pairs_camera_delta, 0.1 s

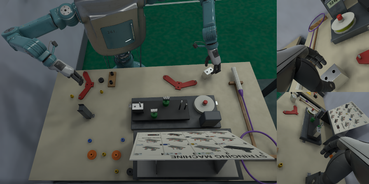R -332 -66 872, 9 47 88, 86 41 -31, 70, tips 15 4 125, 24 89 125, 7 89 125. L 445 -147 1044, 9 47 88, -47 -76 45, 48, tips 15 -15 124, 23 -79 125, 6 -79 125. Base. Camera 972, -9 -47 -88

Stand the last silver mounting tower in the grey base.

R: position x=+0 y=+0 z=+0 rotation rx=+0.1 ry=+0.0 rz=+0.1 grip=-1 thumb thumb_x=+0 thumb_y=+0 thumb_z=+0 index index_x=+0 index_y=+0 index_z=+0 middle middle_x=+0 middle_y=+0 middle_z=+0 | L: position x=+2 y=+13 z=+23 rotation rx=-0.2 ry=-0.9 rz=-1.7 grip=-5 thumb thumb_x=+0 thumb_y=-5 thumb_z=+0 index index_x=+0 index_y=+3 index_z=+0 middle middle_x=+0 middle_y=+3 middle_z=+0 | base forward=+0 left=+0 turn_left=+0.0
